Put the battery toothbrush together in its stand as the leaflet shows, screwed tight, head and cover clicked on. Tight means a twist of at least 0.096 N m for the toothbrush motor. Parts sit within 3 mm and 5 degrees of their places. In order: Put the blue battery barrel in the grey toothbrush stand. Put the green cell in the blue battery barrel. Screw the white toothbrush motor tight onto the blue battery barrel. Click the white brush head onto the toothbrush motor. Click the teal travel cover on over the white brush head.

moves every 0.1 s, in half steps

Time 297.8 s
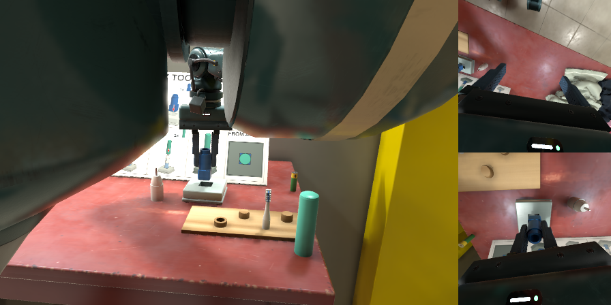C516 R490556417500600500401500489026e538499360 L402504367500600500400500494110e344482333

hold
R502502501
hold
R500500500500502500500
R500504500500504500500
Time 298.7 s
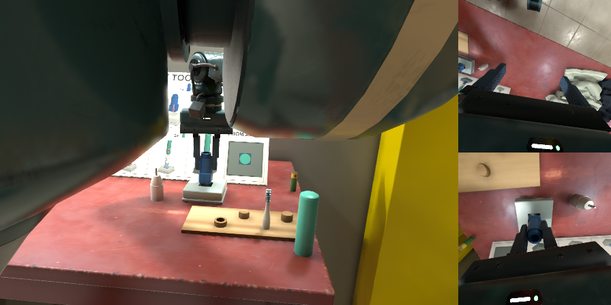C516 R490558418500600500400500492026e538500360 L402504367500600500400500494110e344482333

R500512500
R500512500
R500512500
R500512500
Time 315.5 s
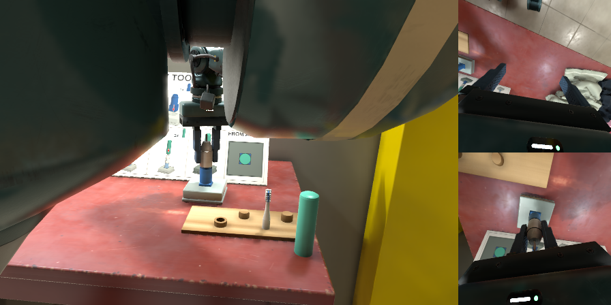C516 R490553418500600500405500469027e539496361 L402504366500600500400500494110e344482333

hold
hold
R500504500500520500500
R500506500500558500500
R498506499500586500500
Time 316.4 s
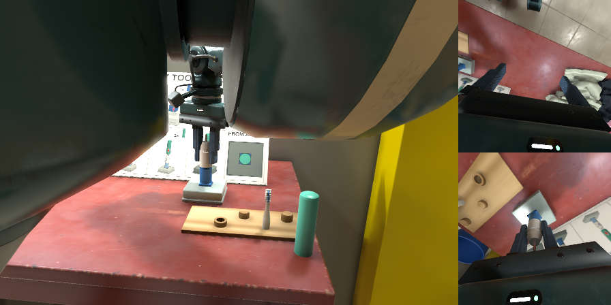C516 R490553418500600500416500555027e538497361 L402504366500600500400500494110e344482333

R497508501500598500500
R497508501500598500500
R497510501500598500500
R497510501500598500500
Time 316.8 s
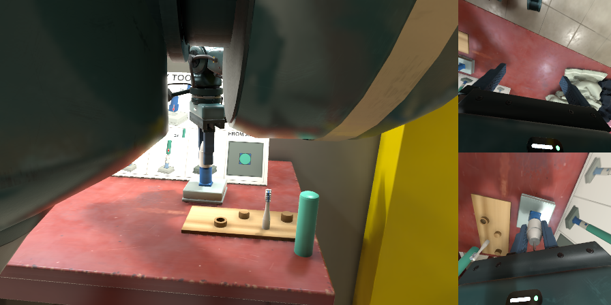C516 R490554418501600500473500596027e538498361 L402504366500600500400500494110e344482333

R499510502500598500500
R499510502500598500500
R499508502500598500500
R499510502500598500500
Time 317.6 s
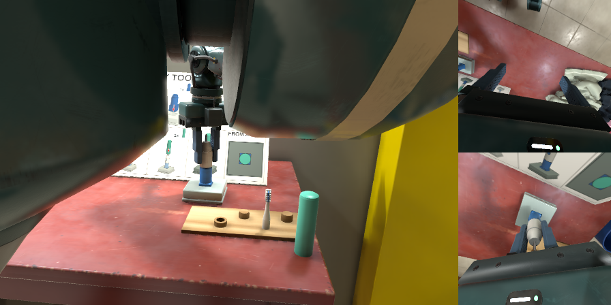C516 R490554418500600500591500541027e537501360 L402504366500600500400500494110e344482333

R499510502500598500500
R500510500500598500500
R502510501500598500500
R502510501500598500500
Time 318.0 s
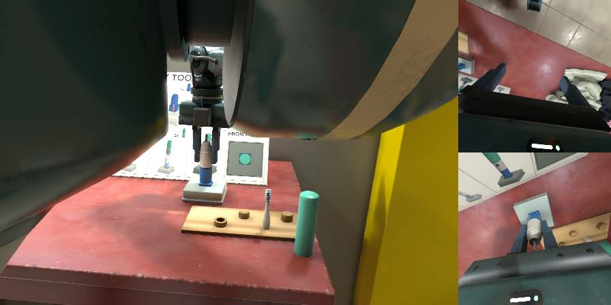C516 R490554418500600500596500471027e537502360 L402504366500600500400500494110e344482333

R502510501498598499500
R502508501498598499500
R502510501498598499500
R501510498500598500500
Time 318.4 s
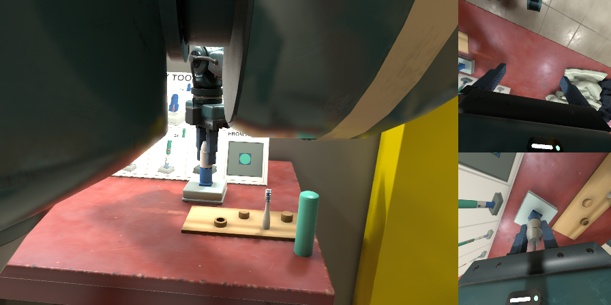C516 R490554418500600500554500416027e537504360 L402504366500600500400500494110e344482333

R501508498501598498500
R501510498498598499500
R501510498498598499500
R501510498498590499500
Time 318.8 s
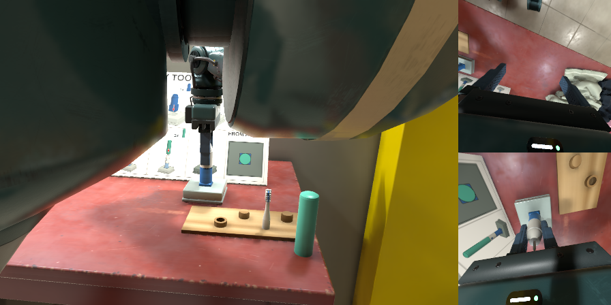C516 R490554418500600501485501401027e537505359 L402504366500600500400500494110e344482333

R501508498498578499514
R501510498497554501509
R500504500499524502500
R500496500500482500500
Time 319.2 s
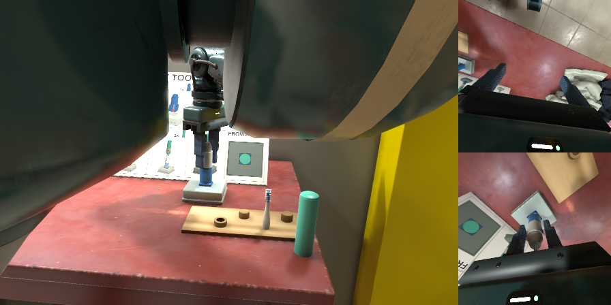C516 R490555418500600500448500415036e536507359 L402504367500600500400500494110e344482333

R500492500500438500500
R499494502500412500500
R501496503502404501500
R500500500501404503500
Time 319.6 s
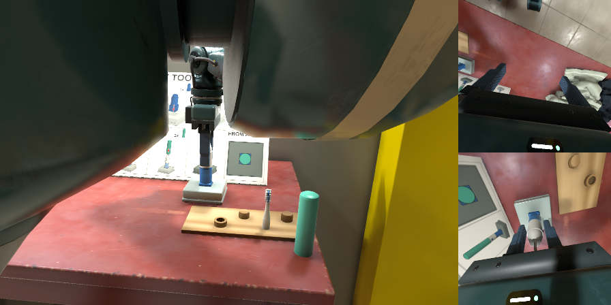C516 R490554418500600500502500400036e537505360 L402504367500600500400500494110e344482333

R500500500499404502500
R499500502500404500500
R499500502500404500500
R499500502502406501500
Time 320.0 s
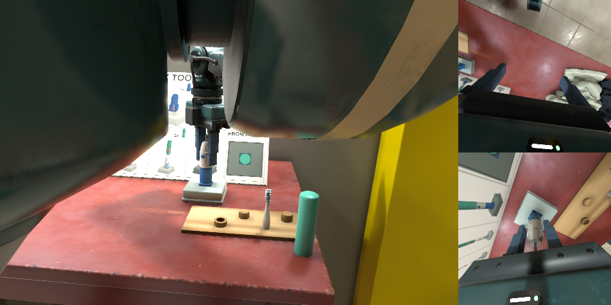C516 R490554418500600500566500425036e537503360 L402504366500600500400500494110e344482333

R500500500502404501500
R500498500500404500500
R500500500500404500500
R497500501499404502500
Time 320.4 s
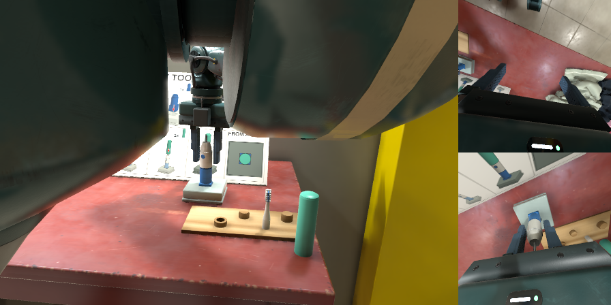C516 R490554418500600500599500486036e537501360 L402504366500600500400500494110e344482333

R498500499499406502500
R498500499500406500500
R500500500502404501500
R500500500501404503500
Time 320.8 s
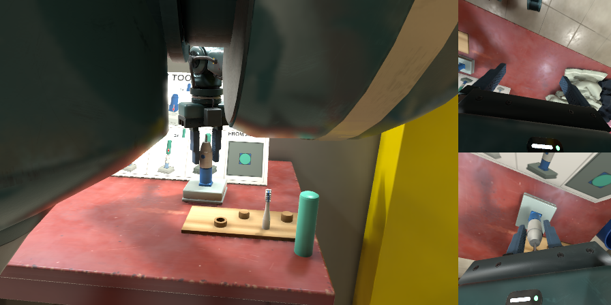C516 R490554418500600500584500554036e537500361 L402504366500600500400500494110e344482333

R500500500499404502500
R498500499500404500500
R498500499500404500500
R501500498500404500500
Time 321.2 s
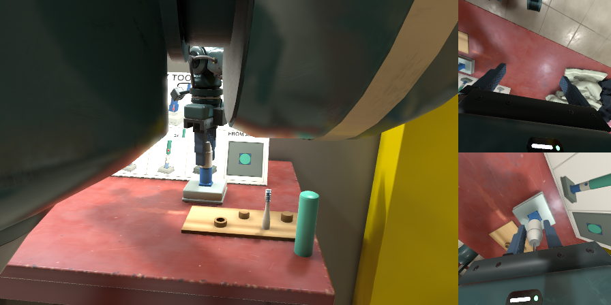C516 R489554418500600500529500596036e537499361 L402504366500600500400500494110e344482333

R500500500502404501500
R500500500501406503500
R501500498499406502500
R501500498500404500500
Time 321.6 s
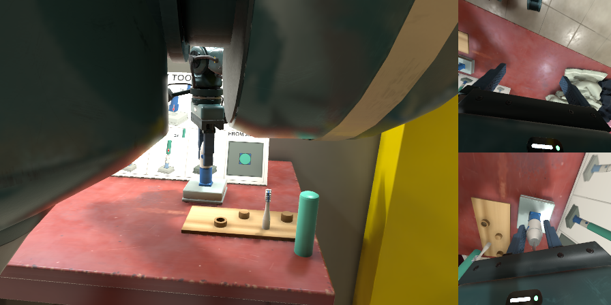C516 R490554418500600500460500592036e538498361 L402504366500600500400500494110e344482333

R501500498500404500500
R500500500500404500500
R502500501500404500500
R500500500500406500500
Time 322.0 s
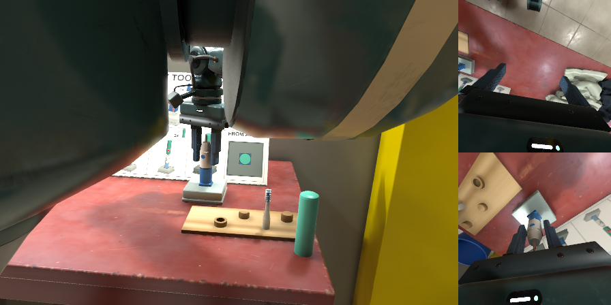C516 R490554418500600500410500543036e538497361 L402504366500600500400500494110e344482333

R500500500500418500500
R500500500500434500500
R500500500500462500500
hold
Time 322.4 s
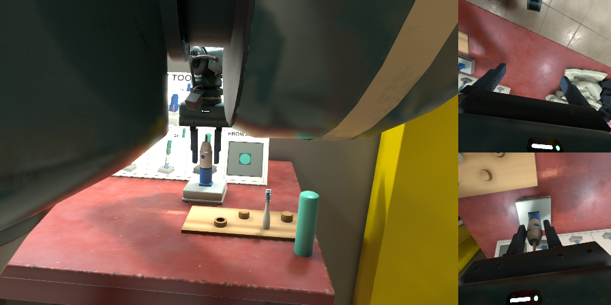C516 R490554418500600500400500497036e538496361 L402504366500600500400500494110e344482333

hold
R503500499500500500464
hold
R500500500
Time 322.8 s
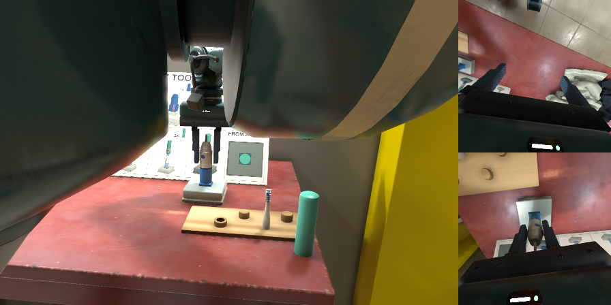C516 R490554418500600500400500496028e539496361 L402504366500600500400500494110e344482333

hold
R500502500
R500506500
R500508500
R500510500
R500512500
hold
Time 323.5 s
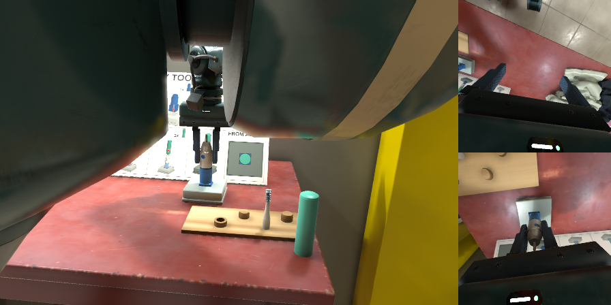C516 R490554418501600500400501496027e538496361 L402504366500600500400500494110e344482333

R500510500499508502500
R500510500499540502500
R500510500500574500500
R498510499500592500500
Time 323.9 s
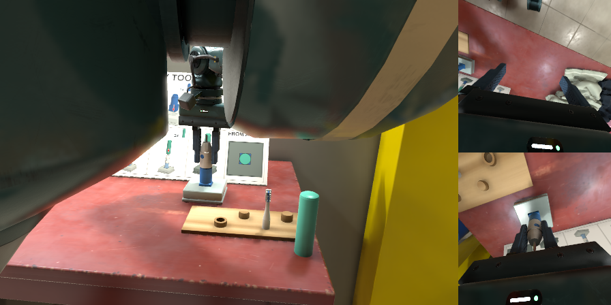C516 R490554418500600500403500524027e538496361 L402504366500600500400500494110e344482333

R497510501500596500500
R499510502500598500500
R499510502500598500500
R499508502500598500500
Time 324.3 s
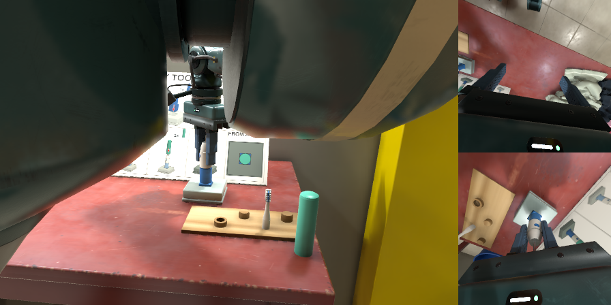C516 R490554418500600500442500581027e538497361 L402504366500600500400500494110e344482333

R499510502500596500500
R499510502500596500500
R499510502500598500500
R500510500500598500500
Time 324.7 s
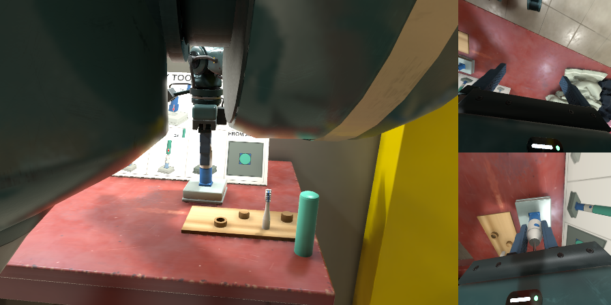C516 R489554418500600500508500600027e538498361 L402504366500600500400500494110e344482333

R502510501500596500500
R502510501498596499500
R502510501498598499500
R500510500499598497500
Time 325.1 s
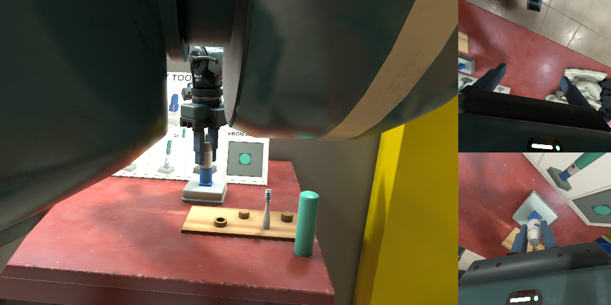C516 R490554418500600500571500570027e538499361 L402504366500600500400500494110e344482333

R502510501499598497500
R502512501498596499500
R502512501500596500500
R503510499500598500500
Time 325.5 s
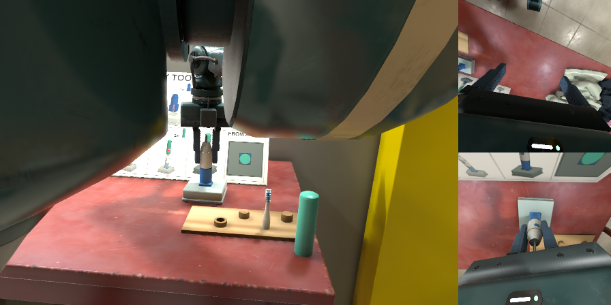C516 R490554418500600500600500508027e537500360 L402504366500600500400500494110e344482333

R503512499498598499500
R500512500498598499500
R501510498498598499500
R501512498498596499500
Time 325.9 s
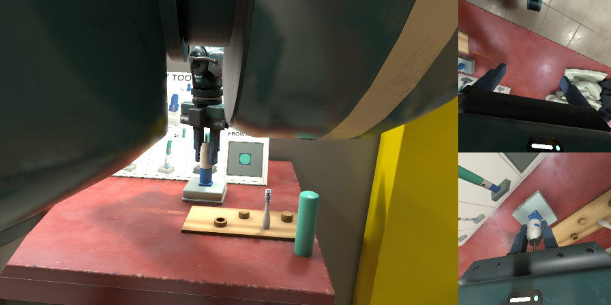C516 R490554418500600501580500440027e537502360 L402504366500600500400500494110e344482333

R501512498498596499500
R501512498498598499500
R501510498498598499500
R501512498497596501500
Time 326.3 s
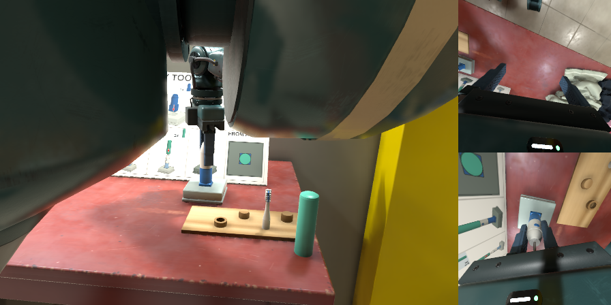C516 R490554418501600501522500403027e537503360 L402504366500600500400500494110e344482333

R501512498499596502500
R499510497500592500500
R498510499498578499500
R498510499497556501514
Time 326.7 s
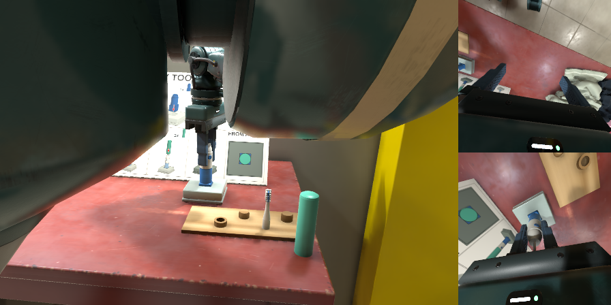C516 R490554418501600500459501409027e537505360 L402504366500600500400500494110e344482333

R500510500499530502509
hold
R500500500
R500494500500482500500
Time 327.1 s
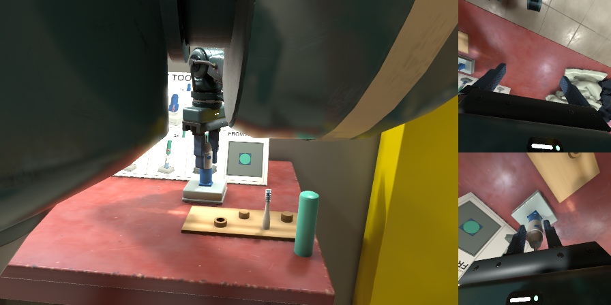C516 R490555418500600500448500415036e537506359 L402504366500600500400500494110e344482333

R500492500500446500500
R500492500499418502500
R502494501499408502500
R501498503500406500500
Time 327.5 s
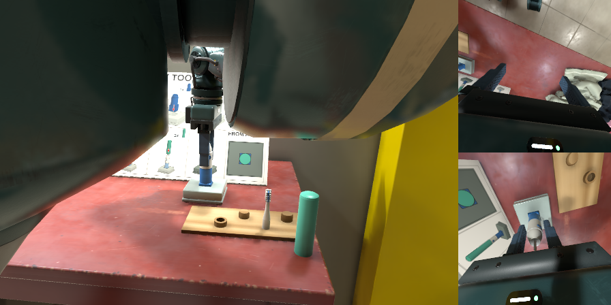C516 R490554418500600500497500400036e537504360 L402504366500600500400500494110e344482333

R499500502502406501500
R497500501502406501500
R500500500500406500500
R500500500500406500500
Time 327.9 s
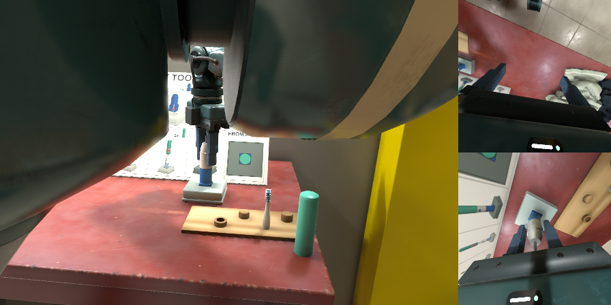C516 R490554418500600500562500421036e537502360 L402504366500600500400500494110e344482333

R499500502500406500500
R499500502499406502500
R498500499499406502500
R498500499502408501500
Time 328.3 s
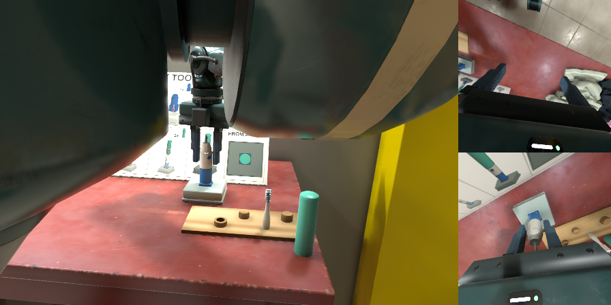C516 R490554418500600499598500479036e537501361 L402504367500600500400500494110e344482333

R499500502502418501500
R500500500500432500464
R500500500500458500500
hold
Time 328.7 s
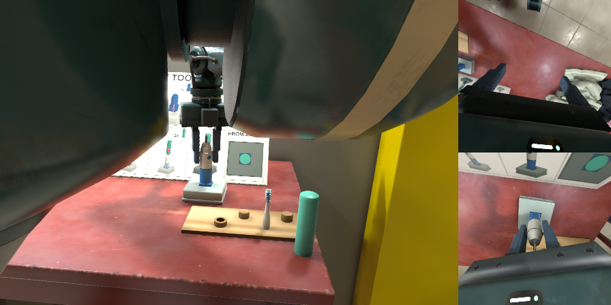C516 R490554418500600500596500528027e537500361 L402504367500600500400500494110e344482333

R500500500500498500500
R500504500
R500506500
R500510500
R500514500
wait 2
R500514500499502502500
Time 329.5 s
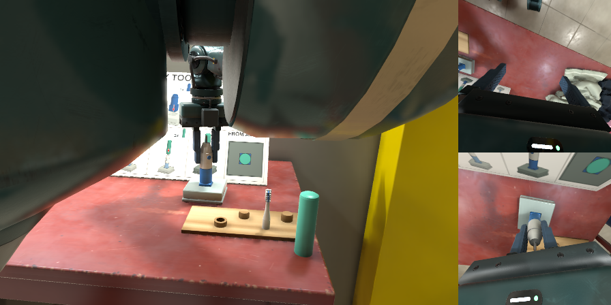C516 R490554418500600500596500529027e537500361 L402504366500600500400500494110e344482333

R500512500500530500500
R500512500500568500500
R500512500500590500500
R501512498500596500500
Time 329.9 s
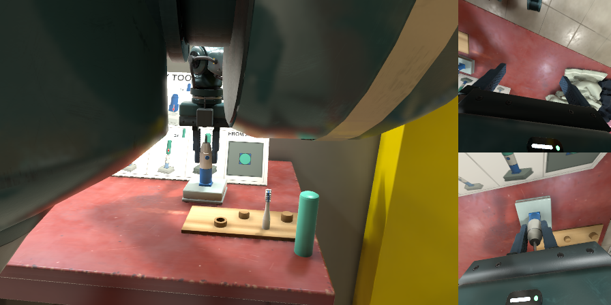C516 R490554418500600500599500489027e537500361 L402504366500600500400500494110e344482333

R501510498500596500500
R500510500500594500500
R500510500498594499500
R500510500500584500500
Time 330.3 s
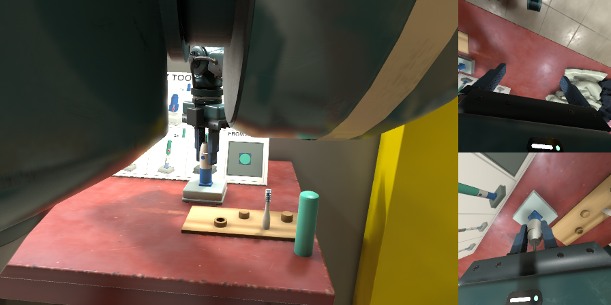C516 R490554418500600500570500428027e537502360 L402504366500600500400500494110e344482333

R501512498500570500500
R500512500500544500500
hold
hold
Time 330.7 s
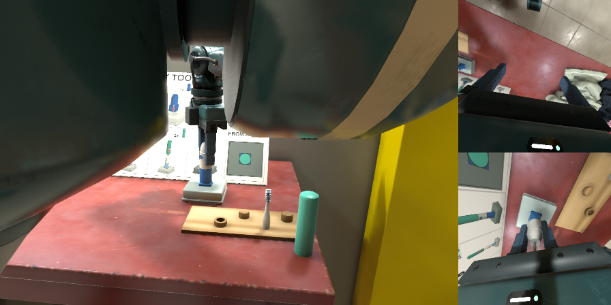C516 R490554418500600500542500409027e537502360 L402504366500600500400500494110e344482333

R500512500500504500500
R500512500500516500500
R500514500500532500500
R500514500500540500500
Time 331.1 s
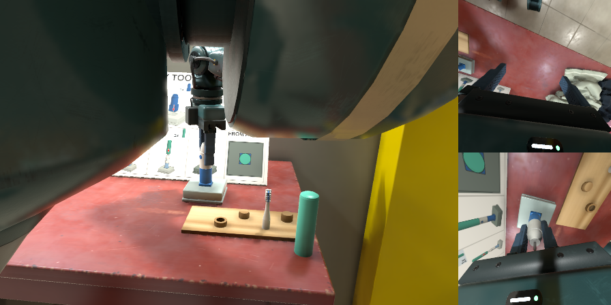C516 R490554418500600500532500405027e537503360 L402504366500600500400500494110e344482333

R500516500500542500500
R500516500500542500500
R500516500500542500500
R500514500500542500500
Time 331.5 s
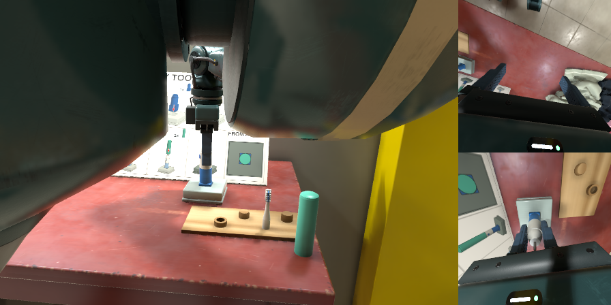C516 R490554418500600500503500400027e537503360 L402504366500600500400500494110e344482333

R498516499500542500500
R500516500500534500500
R497516501499524502500
R499502502500492500500
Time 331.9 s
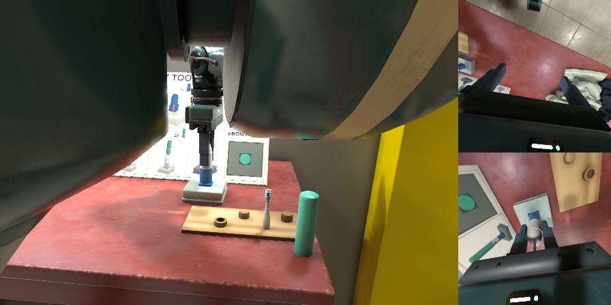C516 R490554418500600500481500402027e537504360 L402504366500600500400500494110e344482333

hold
hold
hold
hold
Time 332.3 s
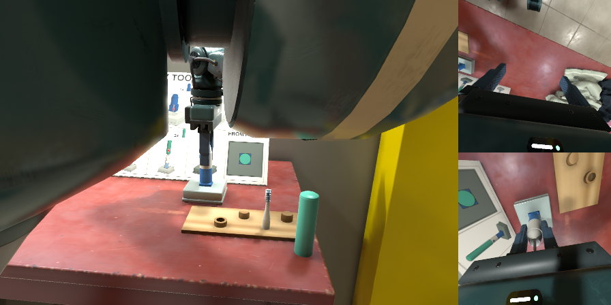C516 R490554418501600500488500401027e537504360 L402504366500600500400500494110e344482333

R502502501500500500517
hold
hold
hold
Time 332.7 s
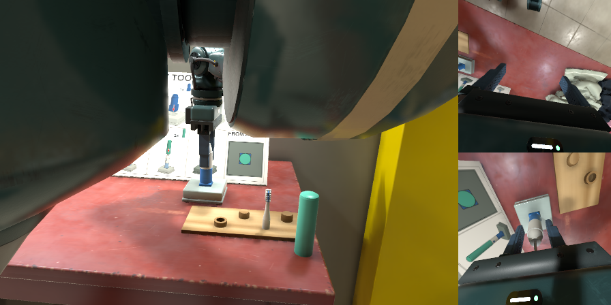C516 R490554418501600500488500401044e537504360 L402504366500600500400500494110e344482333

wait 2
R500490500
R498470499
R498442499500498500500
R500416500500492500500
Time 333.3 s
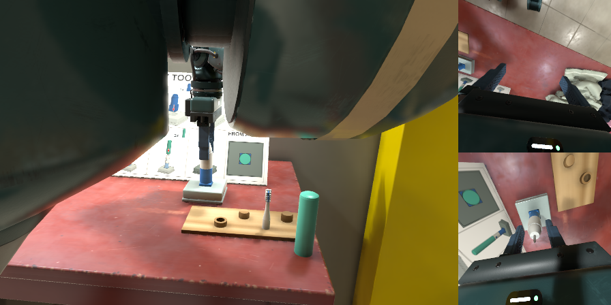C516 R490548418500600500488501401044e537501360 L402504367500600500400500494110e344482333

R507406492500476500500
R521414474498450499500
R539440453498432499500e560462482
R557480434500426500500e586482466
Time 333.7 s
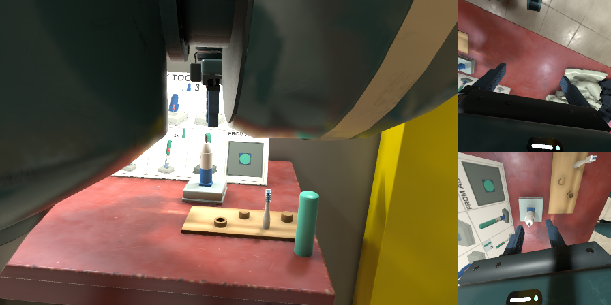C516 R494531413501600500520500402044e544492359 L402504367500600500400500494110e344482333

R566514422499424502500e595502452
R566534420497424501500e590518444
R566542422497424501500e583518439
R562550425498422499500
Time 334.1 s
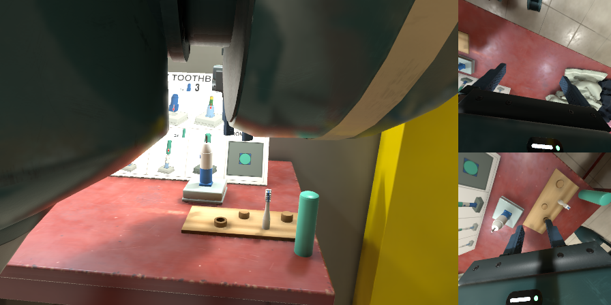C516 R508536396500600501569500428044e563494347 L402504367500600500400500494110e344482333

R559554428498422499500
R554554437497424501500
R542548452499432502500
R527540469500446500500
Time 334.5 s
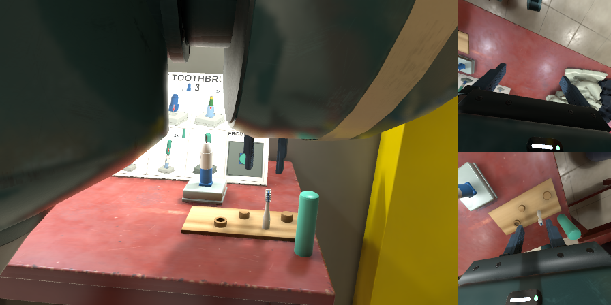C516 R519547383500600500597500475044e576497334 L402504366500600500400500494110e344482333

R513526483500464500500
R505514493
R501504498
hold
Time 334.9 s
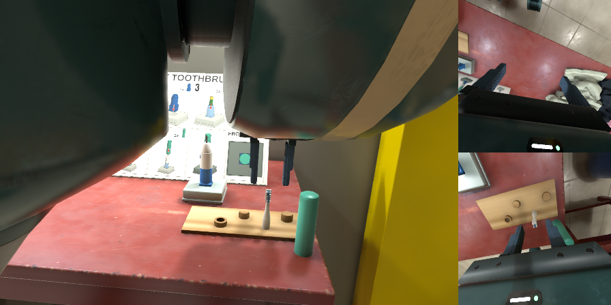C516 R521550380500600500600500491044e577497332 L402504366500600500400500494110e344482333

hold
R501508498
R501520498
R501534498
R501544498
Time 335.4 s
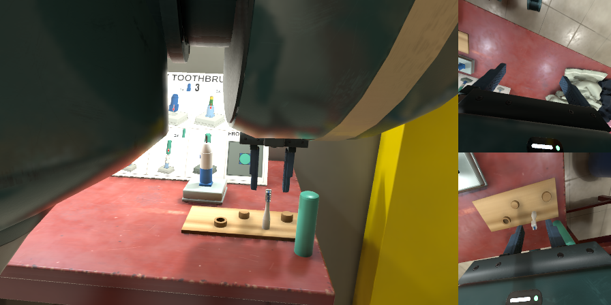C516 R521554380500600500600500491044e577499331 L402504366500600500400500494110e344482333

R500554500
R500558500500500500486
R500554500
R500544500
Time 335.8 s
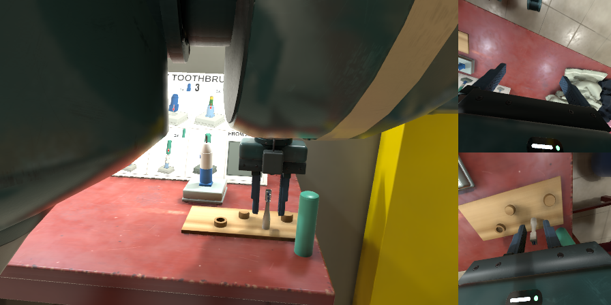C516 R521566380500600500600500491030e577503331 L402504367500600500400500494110e344482333

R498532499
R500522500
R500510500
hold
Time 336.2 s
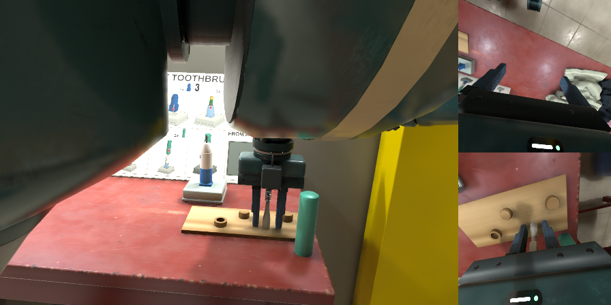C516 R521571380500600500600500491030e576505331 L402504367500600500400500494110e344482333

hold
R500500500500500500470
hold
hold
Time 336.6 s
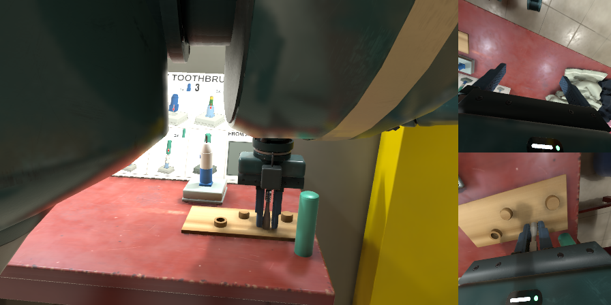C516 R521571380500600500600500491013e576505331 L402504366500600500400500494110e344482333

hold
hold
hold
R500488500
R500466500
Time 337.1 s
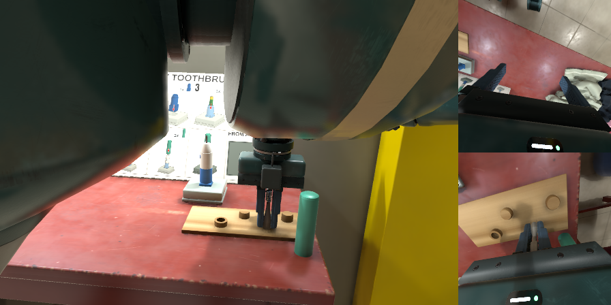C516 R521570380500600500600500491013e576504331 L402504367500600500400500494110e344482333

R495440507
R484418520e492470522
R468412539
R453422557
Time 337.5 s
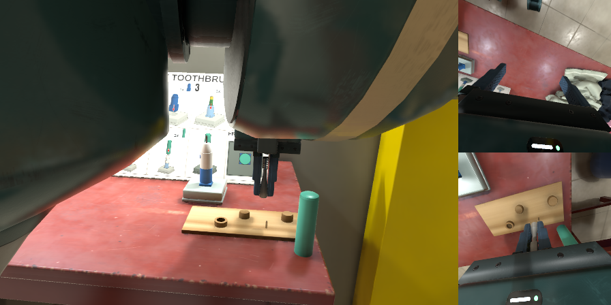C516 R517554384500600500600500491013e574499335 L402504366500600500400500494110e344482333

R444434569
R440440574
R437444577
R437448577
